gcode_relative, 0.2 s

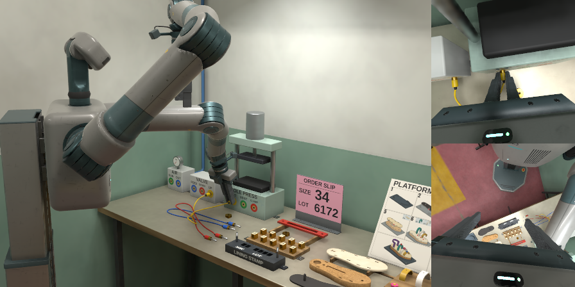R 358 -57 602, 0 0 -100, 0 100 0, 128. L 673 507 54, 31 20 -93, 53 -85 0, 14. Base. Camera 82 -1548 832, 24 94 -23, 97 -25 0

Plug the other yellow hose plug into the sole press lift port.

T2 G91 G1 X0.0 Y0.0 Z0.0 A0.0 B0.0 C0.0 S0.3
